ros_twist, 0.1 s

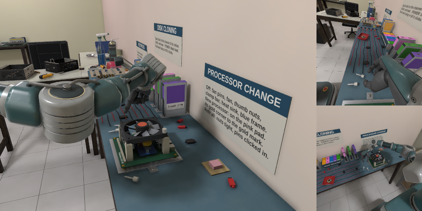R 552 8 93, -42 15 -90, 39 92 -3, 12, tips 15 28 125, 16 66 125, 7 44 74, -10 40 66, -21 39 60. Base. Camera 371 -772 429, 34 86 -38, 93 -37 -1

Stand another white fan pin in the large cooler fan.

twist: {linear: {x: -0.025, y: 0.088, z: -0.116}, angular: {x: 0.21, y: 0.21, z: 0.14}}
gripper: {position: 0.012}
thumb: {thumb_x: 0.000, thumb_y: 0.000, thumb_z: 0.000}
index: {index_x: 0.000, index_y: 0.000, index_z: 0.000}
middle: {middle_x: 0.000, middle_y: 0.000, middle_z: 0.000}
ring: {ring_x: 0.000, ring_y: 0.000, ring_z: 0.000}
little: {little_x: 0.000, little_y: 0.000, little_z: 0.000}
cmd_vel: {linear: {x: 0.000, y: 0.000}, angular: {z: 0.00}}
